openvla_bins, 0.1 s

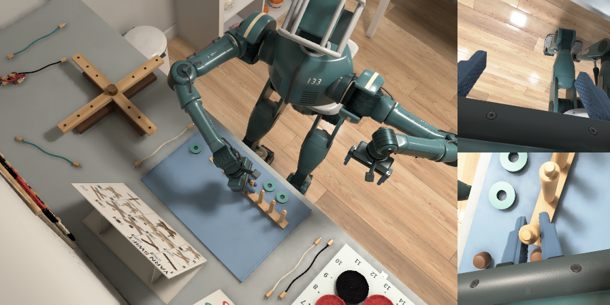R 82 122 1615, 46 51 73, -26 86 -44, 15. L 432 60 1483, -3 44 90, -82 -52 23, 110. Base. Camera 2370, 3 -45 -89

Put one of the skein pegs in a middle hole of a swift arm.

128 126 125 128 128 128 18 128 128 128 128 128 128 255 128 128 128
